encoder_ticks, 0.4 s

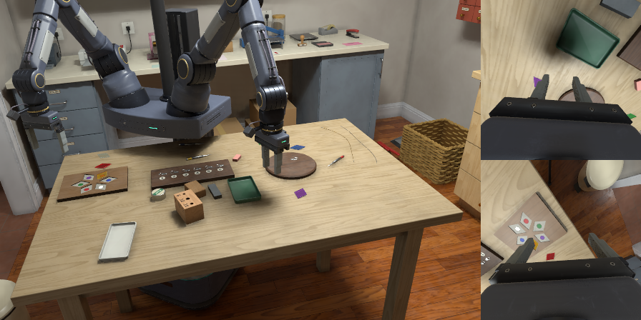R joints -27 43 -22 98 -6 45 8, 481 -128 148, 0 0 -100, 12 -99 0, 110. L joints 65 26 5 101 -19 38 -76, 258 565 93, 0 -1 -100, -50 -86 1, 47. Torso joints 573. Base. Camera 1244 963 685, -79 -40 -47, -43 90 -5
1738,2540,1794,3159,1975,2561,2136,110,2784,2340,2110,3198,1826,2475,1178,47,573,0,0,2048

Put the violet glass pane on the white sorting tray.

1738,2540,1794,3159,1975,2561,2136,110,2880,2466,2144,3019,1831,2512,1070,47,573,0,0,2048
